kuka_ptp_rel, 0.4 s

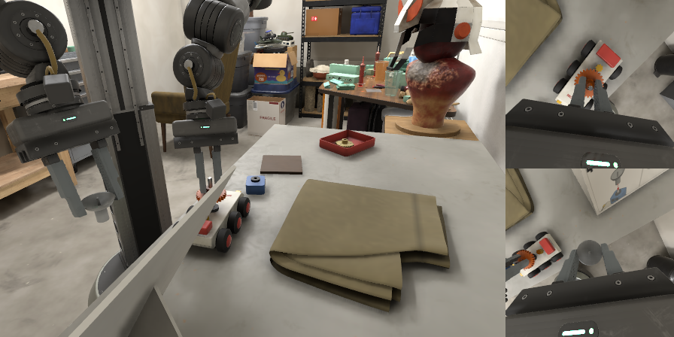R joints 53 21 -53 66 -66 -42 -93, 654 -190 159, 33 12 -94, 32 -95 0, 42. L joints 64 0 -95 55 -53 -26 -68, 597 0 95, 28 -13 -95, -40 -92 0, 16. Torso joints 935. Base. Camera 1083 -216 373, -76 49 -42, 55 84 -3

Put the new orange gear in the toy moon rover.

R: PTP_REL {A1 0.02, A2 -0.03, A3 -0.01, A4 -0.08, A5 0.03, A6 0.02, A7 -0.05}
R: GRIP(31.8)
L: PTP_REL {A1 -1.51, A2 -1.20, A3 -1.16, A4 -3.83, A5 2.76, A6 1.29, A7 -2.37}
L: GRIP(0.0)
